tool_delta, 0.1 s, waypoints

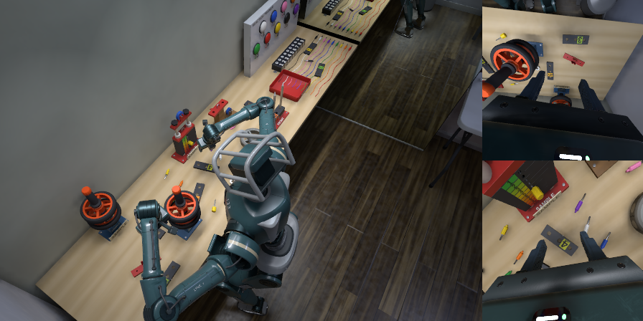R -192 1362 1076, -19 93 32, 86 0 52, 66. L -324 1143 506, -10 99 9, -65 0 -76, 66. Base. Camera 1521, -1 81 59, 100 1 0

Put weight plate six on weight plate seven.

R489485503511507475500 L500500501499500499500 B500500500
